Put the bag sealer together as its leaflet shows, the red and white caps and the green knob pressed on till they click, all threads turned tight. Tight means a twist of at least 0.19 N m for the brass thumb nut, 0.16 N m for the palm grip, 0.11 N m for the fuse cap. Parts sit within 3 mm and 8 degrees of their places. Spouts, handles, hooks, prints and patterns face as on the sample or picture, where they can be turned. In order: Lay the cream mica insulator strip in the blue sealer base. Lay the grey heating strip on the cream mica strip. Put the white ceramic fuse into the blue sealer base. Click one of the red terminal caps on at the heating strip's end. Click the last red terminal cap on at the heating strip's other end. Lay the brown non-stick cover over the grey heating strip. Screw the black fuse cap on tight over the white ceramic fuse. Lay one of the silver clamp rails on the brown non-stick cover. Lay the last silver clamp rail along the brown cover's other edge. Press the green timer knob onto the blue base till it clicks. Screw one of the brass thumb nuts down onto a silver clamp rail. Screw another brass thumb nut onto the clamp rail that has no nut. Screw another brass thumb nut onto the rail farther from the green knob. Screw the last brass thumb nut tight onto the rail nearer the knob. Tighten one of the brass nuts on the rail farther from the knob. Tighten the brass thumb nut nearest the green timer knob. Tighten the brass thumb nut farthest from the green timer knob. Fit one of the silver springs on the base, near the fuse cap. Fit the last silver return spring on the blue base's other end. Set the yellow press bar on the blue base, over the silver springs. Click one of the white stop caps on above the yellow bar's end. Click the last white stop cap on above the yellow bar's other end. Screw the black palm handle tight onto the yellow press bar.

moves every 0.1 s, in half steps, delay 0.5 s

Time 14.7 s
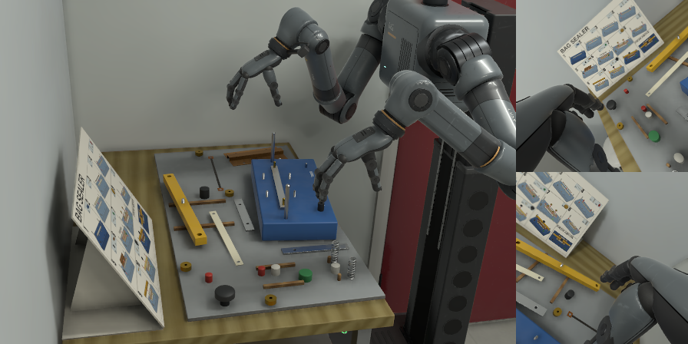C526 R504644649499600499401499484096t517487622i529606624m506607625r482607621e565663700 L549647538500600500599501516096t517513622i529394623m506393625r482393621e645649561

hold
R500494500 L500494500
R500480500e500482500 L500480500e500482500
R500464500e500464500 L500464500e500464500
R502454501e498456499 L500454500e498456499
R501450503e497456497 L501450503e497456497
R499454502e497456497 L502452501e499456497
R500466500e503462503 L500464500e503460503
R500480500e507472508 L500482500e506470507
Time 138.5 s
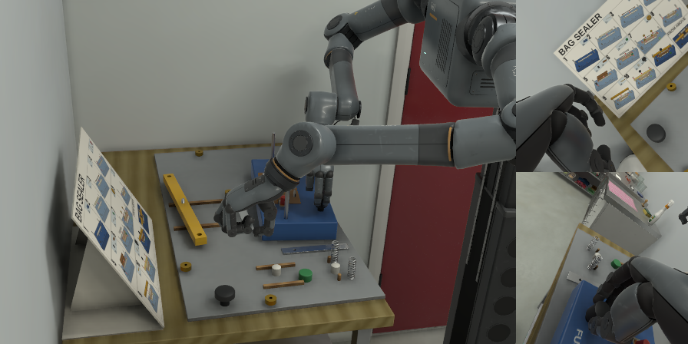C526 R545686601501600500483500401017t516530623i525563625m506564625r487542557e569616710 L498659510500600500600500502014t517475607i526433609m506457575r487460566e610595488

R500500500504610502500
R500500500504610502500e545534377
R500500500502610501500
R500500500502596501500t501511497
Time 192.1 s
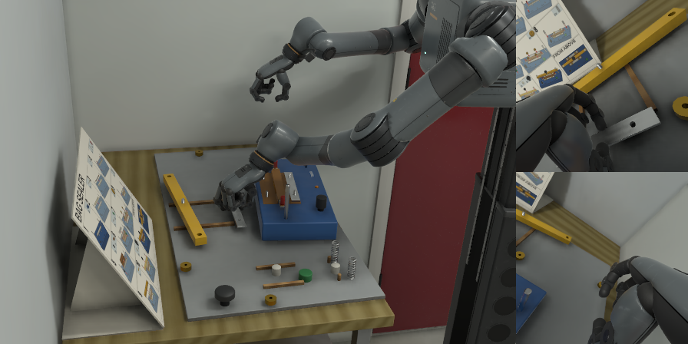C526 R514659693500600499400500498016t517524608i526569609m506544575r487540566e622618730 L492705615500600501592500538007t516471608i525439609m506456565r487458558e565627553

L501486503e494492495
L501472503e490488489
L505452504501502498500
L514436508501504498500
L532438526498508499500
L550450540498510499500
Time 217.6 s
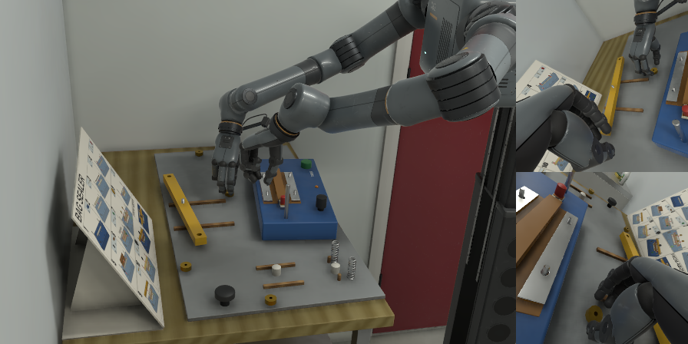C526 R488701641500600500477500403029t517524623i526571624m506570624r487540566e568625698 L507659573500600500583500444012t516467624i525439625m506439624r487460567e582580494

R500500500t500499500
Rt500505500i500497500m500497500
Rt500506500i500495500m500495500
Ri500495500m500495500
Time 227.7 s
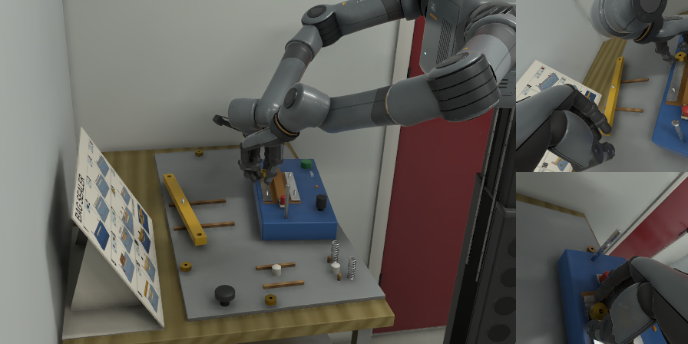C526 R510688641500600500561500579027t517525624i526569624m506568624r487540567e547601681 L507659573500600500583500444012t516467624i525439625m506439624r487460567e582580494

R500500500500556500500t501509497i500497499m500497498r500500497
R500500500500590500500t501511497i500496499
R501500503500602500500t502511497i500495498m500496498r500500497e510512518
R501500503498604499500r500500497
R503500503497604501500r500500497
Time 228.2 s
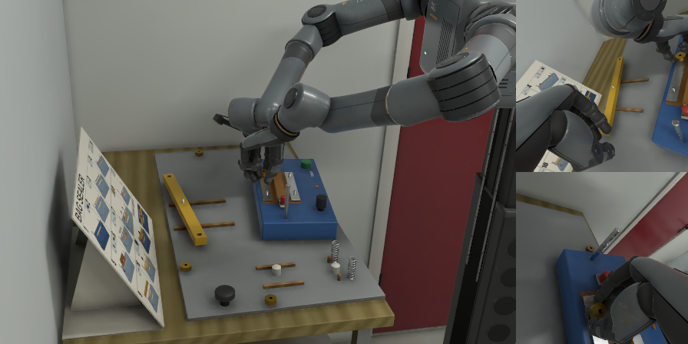C526 R510688641499600500563501578020t517529624i525565625m506564625r487540567e547602681 L507659573500600500583500444012t516467624i525439625m506439624r487460567e582580494

R504498502499604502500t503511497i499494499m500496499r500500497e524506568
R504500502500604500500r500500497
R504500502498606499500t503512497
R504500502498604499500m500497499r500501497e549500586
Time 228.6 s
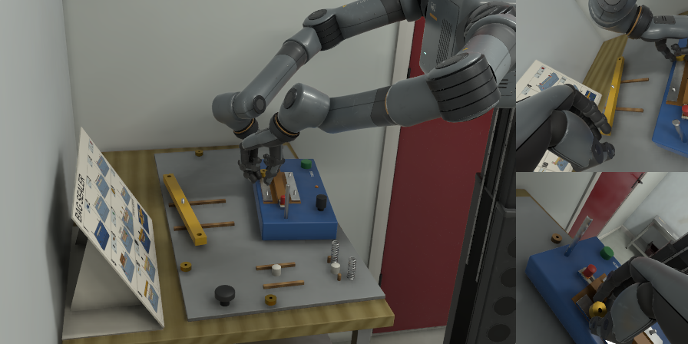C526 R510689641499600500595501530017t516531623i525565624m506563623r487540564e548604683 L507659573500600500583500444012t516467624i525439625m506439624r487460567e582580494

R504500502499604502500
R504500500499604502500
R504500500499602502500r500501499e555484571
R503500499499592502500
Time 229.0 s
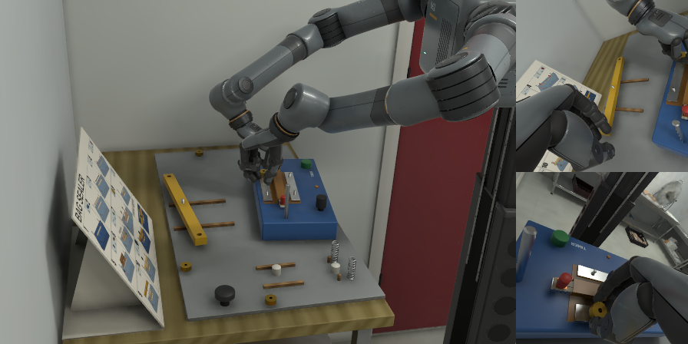C526 R510689641499600501588501453016t516531623i525564624m506562623r487540560e553606696 L507659573500600500583500444012t516467624i525439625m506439624r487460567e582580494

R503500499497584501500e551502543
R503500497497580501500e561532530
R504500495499578502500
R504500495501578503500
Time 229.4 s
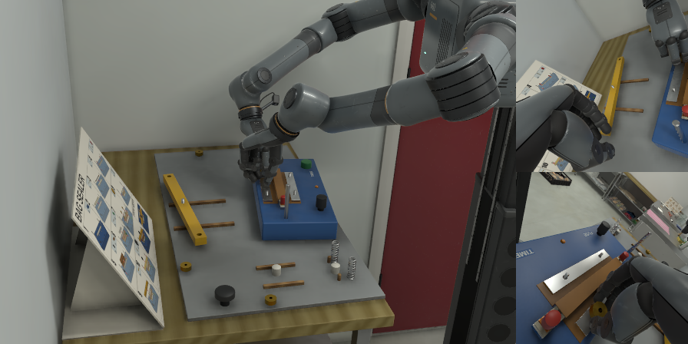C526 R510688642500600501527501404016t516531623i525565625m506562624r487541557e565606713 L507659573500600500583500444012t516467624i525439625m506439624r487460567e582580494

R502500495501586503500
R502500495500598504500
R502498495500604504500
R500498496501604503500
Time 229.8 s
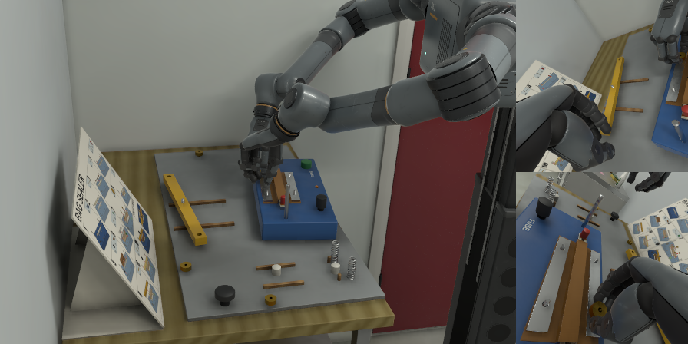C526 R510688642501600500455501411016t516531623i525565625m506562624r487542557e580609724 L507659573500600500583500444012t516467624i525439625m506439624r487460567e582580494

R498500495502606501500
R497500497502606501500
R499498497504606502500
R497498497504606502500e481534386
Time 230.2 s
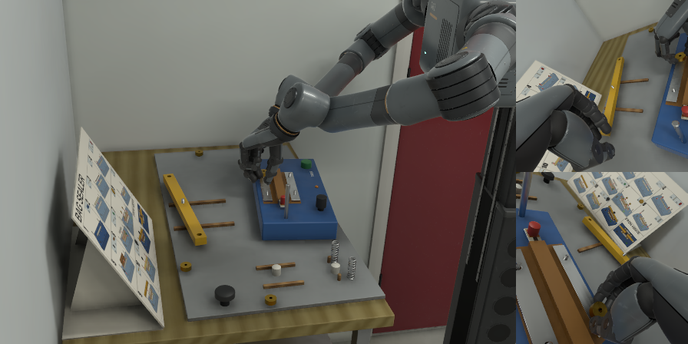C526 R511688642501600499413501451016t516531623i525565625m506562624r487542557e592624719 L507659574500600500583500444012t516467624i525439625m506439624r487460567e582580494

R497498497502604501500e466518392
R498498499502598501500
R498498499503564499500e473500433
R499498497503524499500
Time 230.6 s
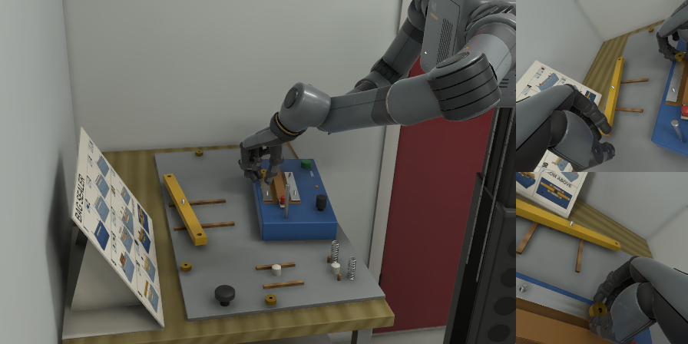C526 R511689641501600498404501528016t516531623i525565625m506562624r487542557e599642699 L507659573500600500583500444012t516467624i525439625m506439624r487460567e582580494

hold
hold
R498498499t503507498i500495498m500499500r500501500
hold
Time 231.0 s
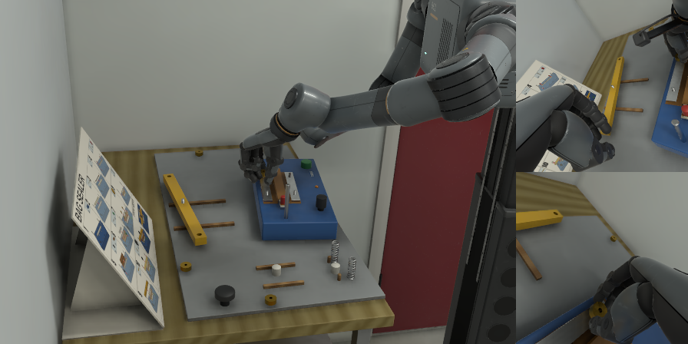C526 R510689641499600498457501590016t516531623i525565625m506562624r487542557e593647674 L507659573500600500583500444012t516467624i525439625m506439624r487460567e582580494

hold
R496496500t503508498
Rt503510498i499494499m500498499
Rt503512497m500497499
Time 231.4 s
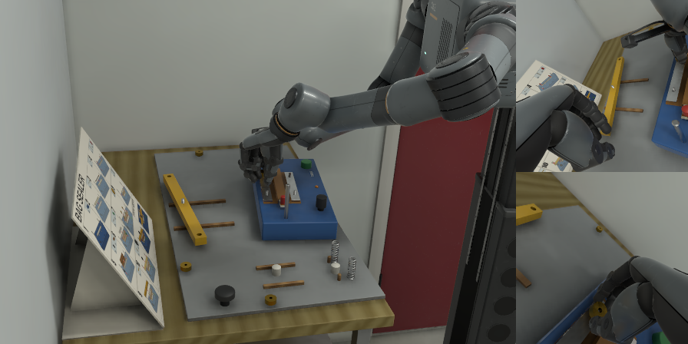C526 R511689641500600499462501592016t516531623i525565625m506562624r487542557e592647673 L507659573500600500583500444012t516467624i525439625m506439624r487460567e582580494

hold
Rt504512497i499494498
Rt502507498i500496499m500498499
R496494500499494502500t500501500i500499500m500500499
R496492500499472502500t500499500i500501500m500501500
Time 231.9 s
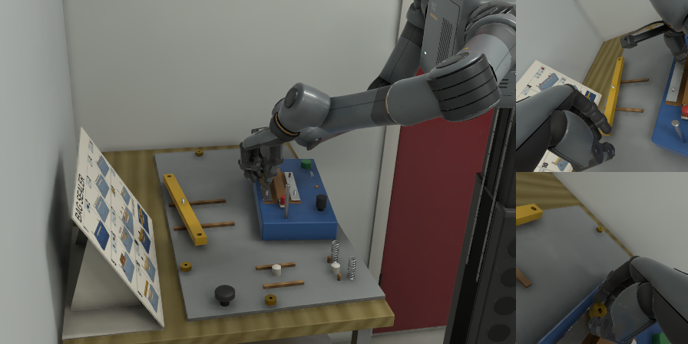C526 R510688641500600499462501592017t516530623i525565624m506562624r486543557e592646673 L507659573500600500583500444012t516467624i525439625m506439624r487460567e582580494

R496492498500434500500t500499500i500502500m500502500
R500496500500406500500t501498500i500503500m500502500e522486602
R502500501500396500500t500498500i500504500m500503500
R504502502500396500500t500497500i500502500
R504502502500394500500e507450611
R502500501498394499500
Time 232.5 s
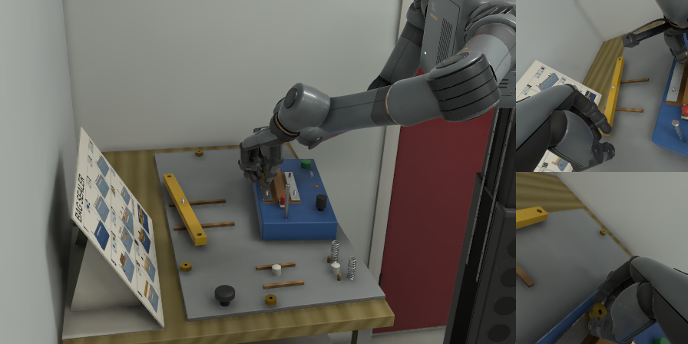C526 R510688641499600499453501588019t516529624i525565625m506563624r486543557e593647676 L507659573500600500583500444012t516467624i525439625m506439624r487460567e582580494

R500500500498394499500m500501500r500499504
R500498500498396499500r500497506e459412580
R500500500498398499500r500498507
R498500504498404499500r500499505
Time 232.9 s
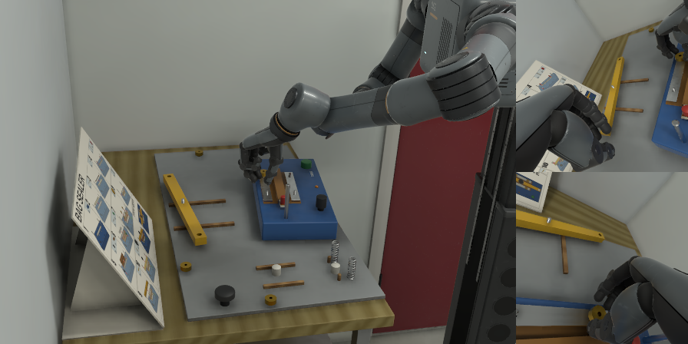C526 R510687641500600500406500533025t516526624i525568625m506567624r486543557e597642698 L507659573500600500583500444012t516467624i525439625m506439624r487460567e582580494

R498498505498414499500r500500504
R497498503498424499500
R497498503499426497500r500500502
R497498501499424497500
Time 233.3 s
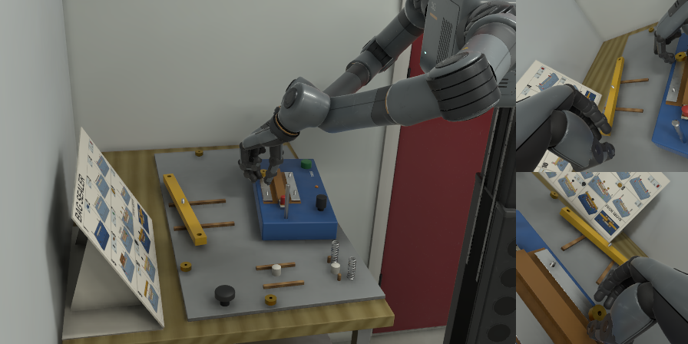C526 R511688641500600501411500455027t516525624i525568625m506568624r487541560e592626718 L507659573500600500583500444012t516467624i525439625m506439624r487460567e582580494

R499498497499422497500
R501498498501412498500t501500500
R501496498501402498500
R499496497499396497500
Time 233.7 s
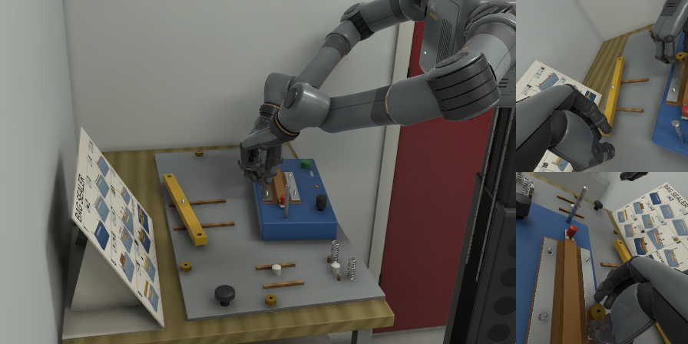C526 R510688641499600500458500409027t516525624i525568625m506568624r487540566e577606724 L507659573500600500583500444012t516467624i525439625m506439624r487460567e582580494

R499498497499394497500
R500498496501394498500
R499498497503394499500e453494410
R501500498503394499500
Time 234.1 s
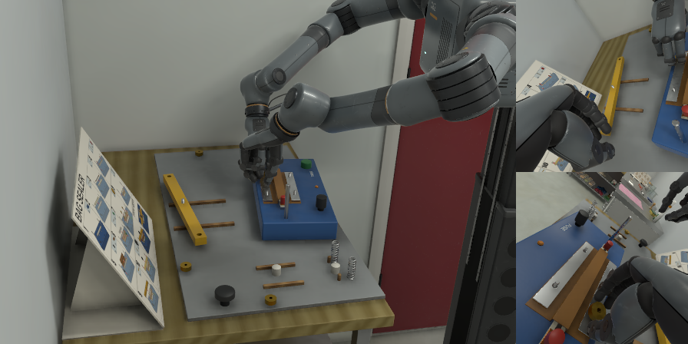C526 R510688642498600501517501402027t516525624i525568625m506568624r487540567e566603716 L507659573500600500583500444012t516467624i525439625m506439624r487460567e582580494

R500500500503394499500
R500500500503394499500e479492440
R501500498502394501500
R501502498502394501500
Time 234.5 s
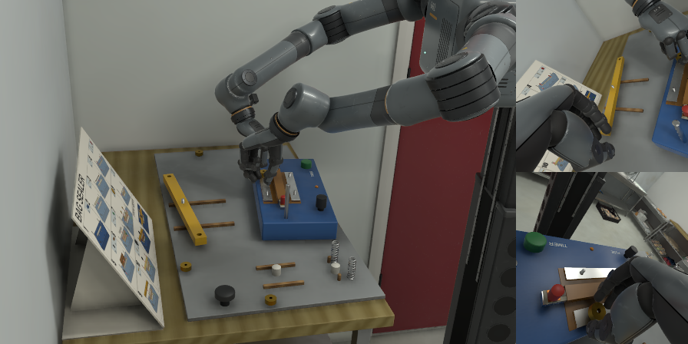C526 R510688642498600499587501451027t517525624i525568625m506568624r487540567e552605695 L507659573500600500583500444012t516467624i525439625m506439624r487460567e582580494

R501502498504398502500e491482487
R500500500502430501500
hold
R500500500502496501500
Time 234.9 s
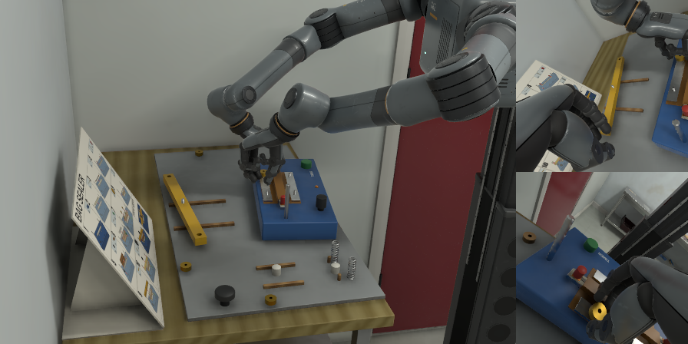C526 R510688642499600499598501519027t517525624i525568625m506568624r487540567e548604684 L507659573500600500583500444012t516467624i525439625m506439624r487460567e582580494

hold
Rt500502500i500499500m500499501
R502500501500502500500t500506500i500495500m500496501
hold
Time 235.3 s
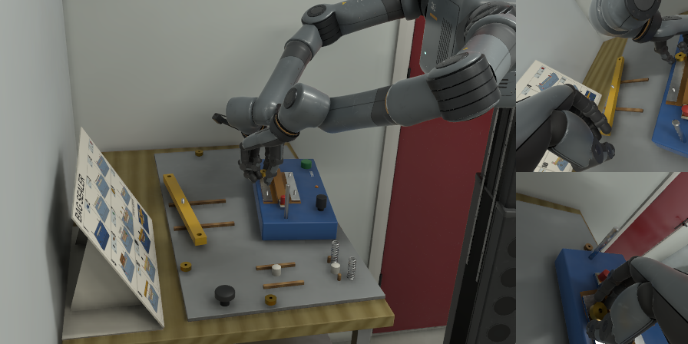C526 R510688641499600499561501579027t517525624i525568625m506568624r487540567e546601681 L507659573500600500583500444012t516467624i525439625m506439624r487460567e582580494

R502500501500504500500i500495500m500495500
R500500500500508500500t500504499i500499500m500498499
R500500500500540500500t500508498i500498499m500497498r500500497
R500500500500580500500t501511496i500497498m500495497
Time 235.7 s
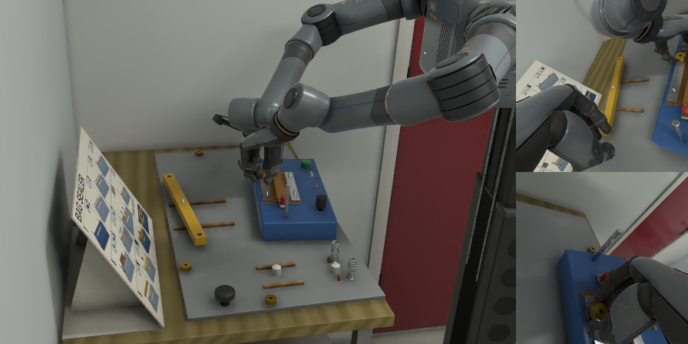C526 R510688641499600500561501579026t517525624i525568625m506568624r487540567e546601681 L507659573500600500583500444012t516467624i525439625m506439624r487460567e582580494

R502500501500600500500i500496499r500500497
R502500501498604499500t502511497i500495499m500494498r500500497e510508526
R502498501498604499500m500494498r500500497
R503498499500604500500t501509498r500500497
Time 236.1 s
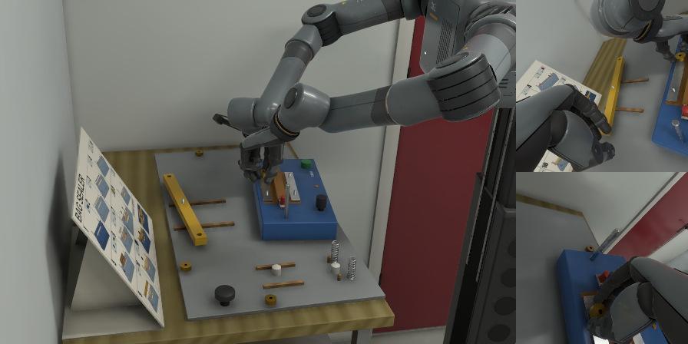C526 R510688641499600500564501577019t517529624i525564625m506564625r487540567e547601681 L507659573500600500583500444012t516467624i525439625m506439624r487460567e582580494

R503498499500604500500i500496499m500495498r500500497
R503498499499604502500t501507498i500497499m500496499e534500584
R501500498499604502500r500501497
R501498498498604499500t501509498
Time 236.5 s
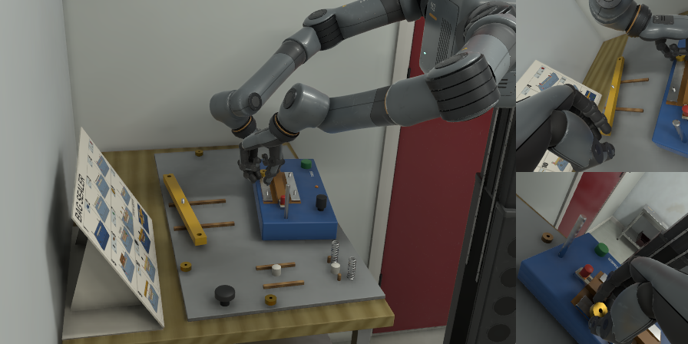C526 R510689642499600500600501509017t517531623i525564624m506564624r487540563e549605686 L507659573500600500583500444012t516467624i525439625m506439624r487460567e582580494

R500498500498604499500t501510497i500496499m500496498
R500500500499604502500t501511497m500495498r500501499e555486573
R500500500499598502500t501512497i500495499
R498500499500588500500t501511497r500501499
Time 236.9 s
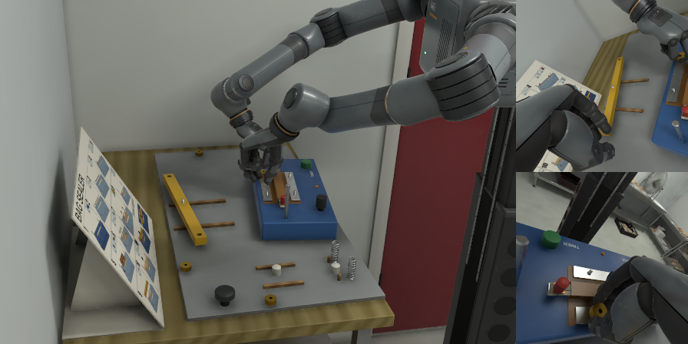C526 R510688642499600501582501442017t517530623i525563624m506564624r487541559e555606699 L507659574500600500583500444012t516467624i525439625m506439624r487460567e582580494

R499500497500582500500e551518532
R499500497497578501500
R499500497497574501500e566562510
R500500496499580502500
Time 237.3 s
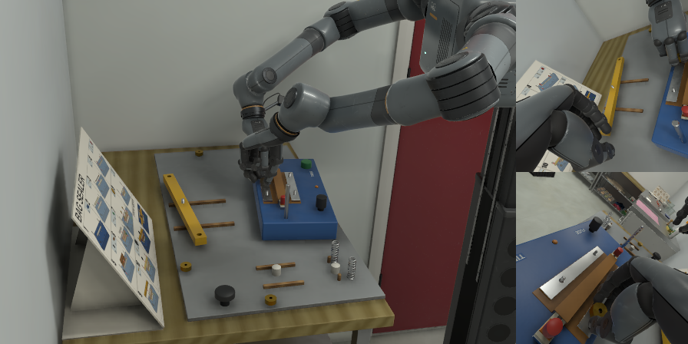C526 R510688642500600501516501401017t517531623i525564624m506564624r487542557e566604716 L507659573500600500583500444012t516467624i525439625m506439624r487460567e582580494

R500500496502594501500
R497498497502604501500
R496498498501606503500
R498500499501606503500
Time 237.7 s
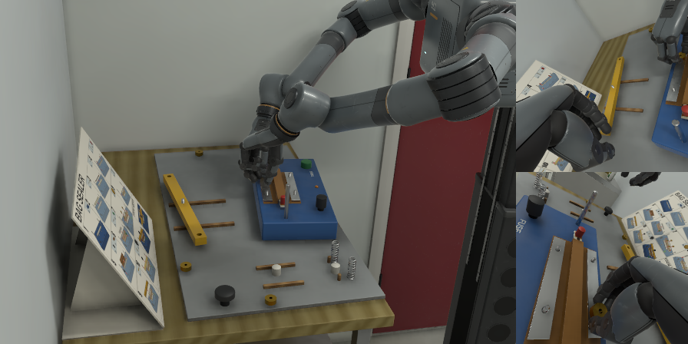C526 R511688642501600500449500414016t517531623i525563624m506564624r486543556e581611724 L507659573500600500583500444012t516467624i525439625m506439624r487460567e582580494

R498500499502608501500e514570401
R496500498503608499500
R496498498503606499500
R498498499503606499500e478528384
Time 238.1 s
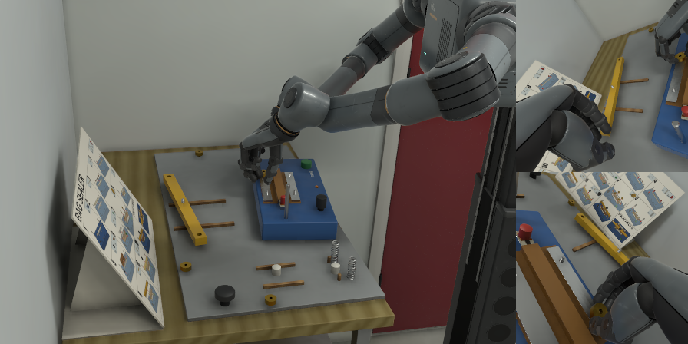C526 R511688641501600499405500468017t516530623i525563624m506564624r486543556e596632714 L507659574500600500583500444012t516467624i525439625m506439624r487460567e582580494

R498498499503606499500e464512391
R500498500503586499500
R501498498503544499500
Rt503512497
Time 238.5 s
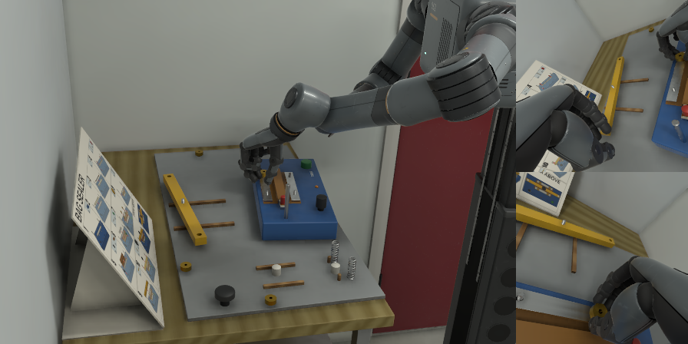C526 R510688641500600498411500546017t516530623i525563624m506564624r486543556e597645691 L507659573500600500583500444012t516467624i525439625m506439624r487460567e582580494

hold
Rt503510498i500497499
Rt503508498i500498499m500497499
hold
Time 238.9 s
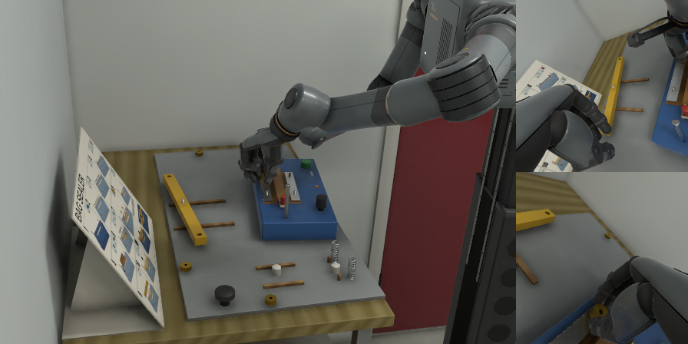C526 R510688641498600499457501590017t516530623i525563624m506564624r486543556e593646675 L507659573500600500583500444012t516467624i525439625m506439624r487460567e582580494

R502498501 L500500500
R502498501
hold
hold
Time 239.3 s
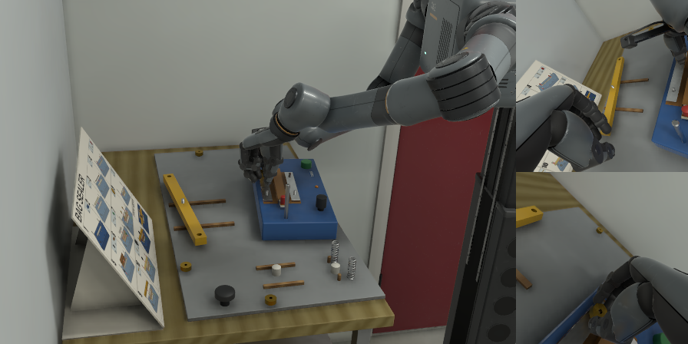C526 R510688641499600499462500592017t517530623i525563624m506564624r486543556e592646673 L507659573500600500583500444012t516467624i525439625m506439624r487460567e582580494

R502494501498496499500t500504499i500498499m500498499
R502492501498486499500t500501500i500499500m500499500
R499492502500452500500t500499500i500501500m500501500e507496558
R499496502500416500500t500498500i500501500m500502500e515488597
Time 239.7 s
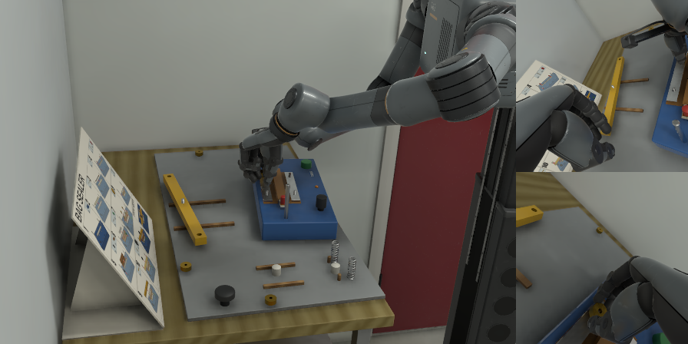C526 R510688641499600500461500592017t518531623i525564624m506564625r486543556e592646673 L507659573500600500583500444012t516467624i525439625m506439624r487460567e582580494

R504500502500398500500t500498500i500503500m500503500
R505502502500394500500t500497500i500503500m500503500
R504502502498394499500t500497500i500502500m500503500r500500501e510452612
R502502501498394499500t499497500i500501500r500499505
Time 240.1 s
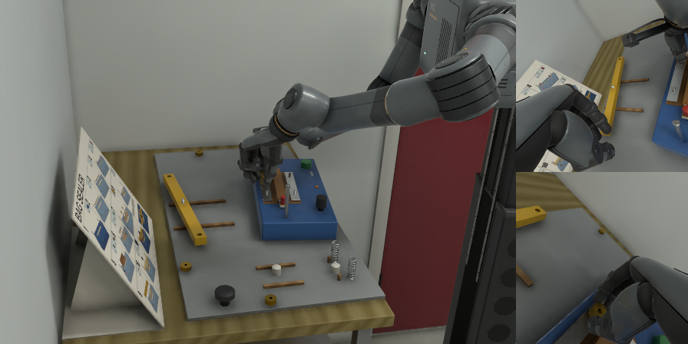C526 R510688641500600499457501590018t518530624i525565624m506565625r486543556e593646675 L507659573500600500583500444012t516467624i525439625m506439624r487460567e582580494

R500500500498394499500i500501500m500501500
R500500500498394499500r500499505e466416584
R502500501498396499500r500499505
R501500503498400499500r500499505
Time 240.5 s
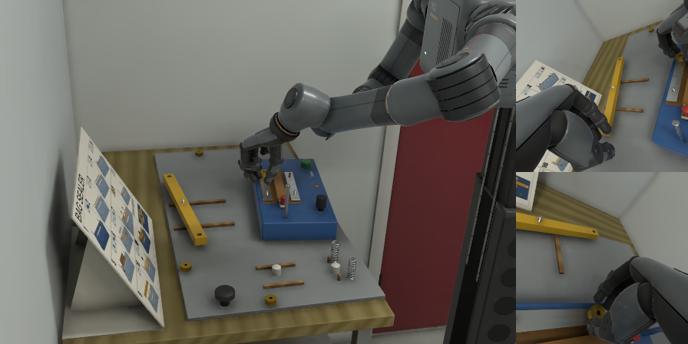C526 R510687641500600500409500541023t518528624i525567624m506567625r486543556e597642697 L507659573500600500583500444012t516467624i525439625m506439624r487460567e582580494

R499500502498410499500
R497498503498422499500
R496498505498426499500
R496498505499426497500
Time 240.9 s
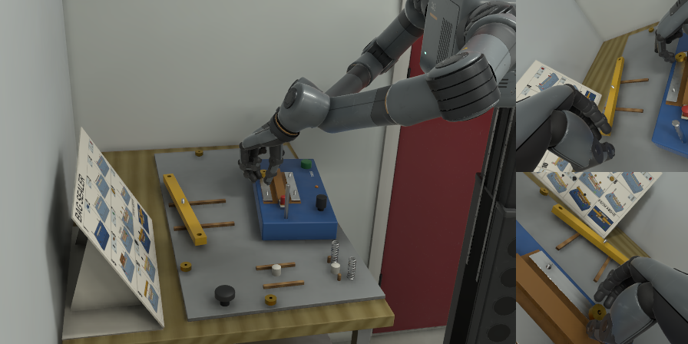C526 R511687641500600500407500462027t517525624i525568624m506569625r487541561e593627717 L507659573500600500583500444012t516467624i525439625m506439624r487460567e582580494

R497498501499426497500
R501498498499420497500
R501498498499408497500
R500498496498398499500
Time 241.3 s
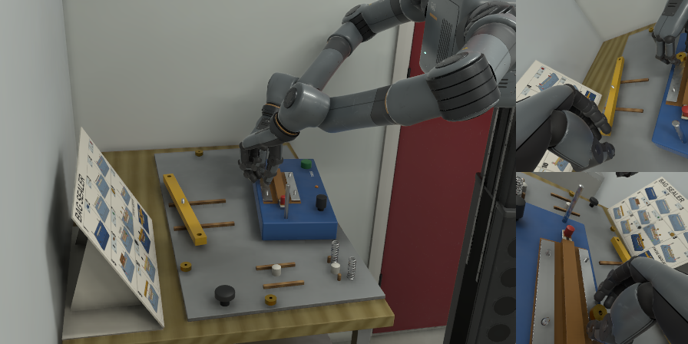C526 R511688641499600500453500412027t517525624i525568624m506569625r487540566e578607724 L507659573500600500583500444012t516467624i525439625m506439624r487460567e582580494

R498498495498394499500
R499498497501394498500e444502411
R501498498503394499500
R501500498503394499500
